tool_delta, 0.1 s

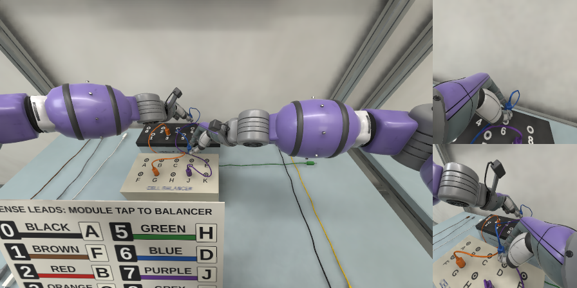R -78 348 316, -62 77 -16, -25 0 97, 1, tips 16 36 124, 16 59 125, 7 45 63, -10 43 56. L -110 355 494, 56 77 32, 49 0 -87, 2, tips 16 -35 124, 16 -57 125, 6 -45 63, -10 -43 56. Base. Head 0 46. Camera 510, 0 72 70, 100 0 0

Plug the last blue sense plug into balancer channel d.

R496500505500500500499t501513496i502488496m500500500r500500500 L496500506500500500498t501487496i502513495m500500500r500500500 B500500500
